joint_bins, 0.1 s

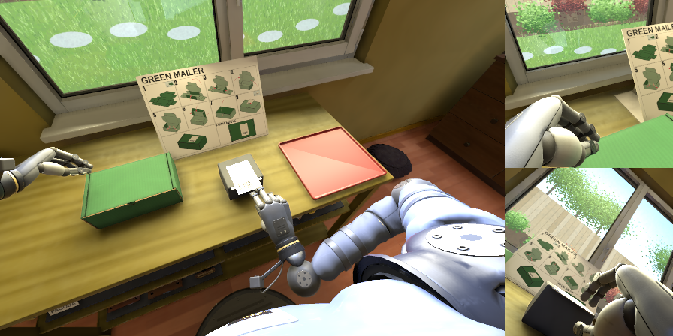R joints 36 47 -112 127 -75 -98 105, 382 -136 77, 87 5 -50, 50 3 87, 28, tips 15 25 124, 24 68 125, 6 68 125, -10 40 66, -22 39 60. L joints 37 63 -39 97 81 -37 25, 604 292 147, 16 -55 -82, -98 0 -19, 0, tips 15 -44 124, 22 -54 126, 4 -52 125, -13 -51 122, -28 -53 110. Torso joints 603. Base. Head -20 52. Camera 121 -26 588, 58 -21 -78, -34 -94 0

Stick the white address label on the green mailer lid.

130 128 130 127 131 132 130 75 128 128 128 128 128 128 128 128 128 128 128 128 128 128 128 128 128 128 128 128 128 128 0 128 128 128 128 128 128 128 128 128 128 128 128 128 128 128 128 128 128 128 128 128
